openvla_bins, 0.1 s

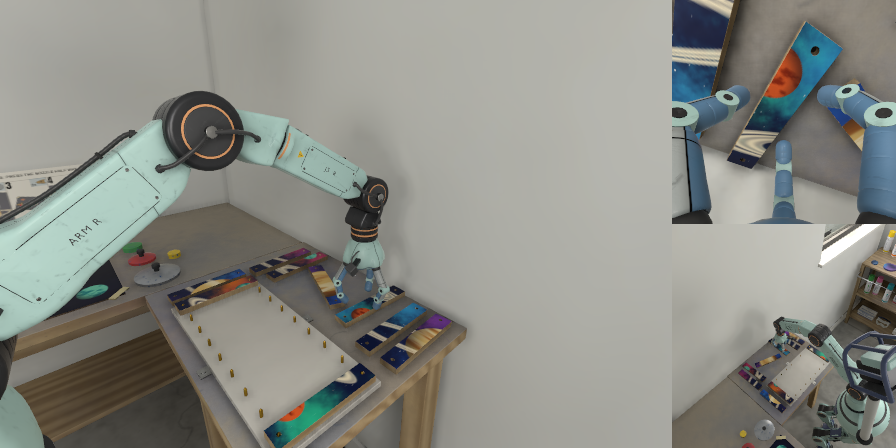R 64 169 779, 1 94 35, -63 -26 73, 69, tips 0 -43 146, 37 21 147, -37 21 147. Base. Camera 485, -1 -93 -37

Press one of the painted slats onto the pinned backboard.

128 128 128 128 128 128 123 128 128 128 128 128 128 128 128 128 128 128 128
